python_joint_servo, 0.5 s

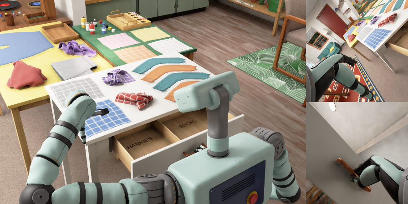R joints -8 28 -19 102 43 44 -45, 451 -281 749, 93 -1 -38, 38 -1 93, 0, tips 13 32 103, 18 42 105, 3 42 104. L joints 68 100 -18 124 127 -106 83, 432 308 1127, 0 0 -100, -100 0 0, 81, tips 13 10 103, 18 -89 104, 3 -89 105. Torso joints 188. Base. Camera -456 596 1853, 69 -47 -55, -55 -84 2
right.servo_j([-0.147, 0.494, -0.328, 1.773, 0.749, 0.765, -0.791])
right.gripper.move(0.000)
right.move_thumb(0.013, 0.032, 0.103)
right.move_index(0.018, 0.042, 0.105)
right.move_middle(0.003, 0.042, 0.104)
left.servo_j([1.178, 1.746, -0.306, 2.167, 2.224, -1.849, 1.447])
left.gripper.move(0.081)
left.move_thumb(0.013, 0.010, 0.103)
left.move_index(0.018, -0.089, 0.104)
left.move_middle(0.003, -0.089, 0.105)
torso.move(0.188)
base.move(0.000, 0.000, 0.000)

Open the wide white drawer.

right.servo_j([-0.191, 0.501, -0.333, 1.806, 0.730, 0.783, -0.793])
right.move_thumb(0.017, 0.059, 0.089)
right.move_index(0.016, 0.021, 0.094)
right.move_middle(0.004, 0.036, 0.100)
left.servo_j([1.175, 1.750, -0.304, 2.169, 2.224, -1.846, 1.445])
